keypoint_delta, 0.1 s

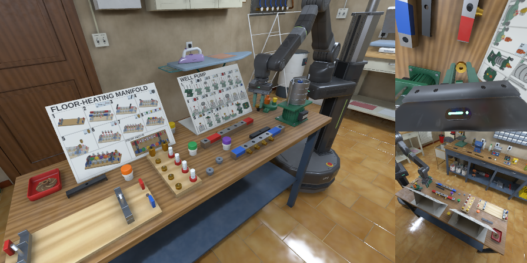R 308 425 943, -1 100 0, -82 0 58, 25. Base. Camera 1297, -2 52 85, 100 4 0

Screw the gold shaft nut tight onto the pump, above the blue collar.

R521455498483500519521500485 B500500500
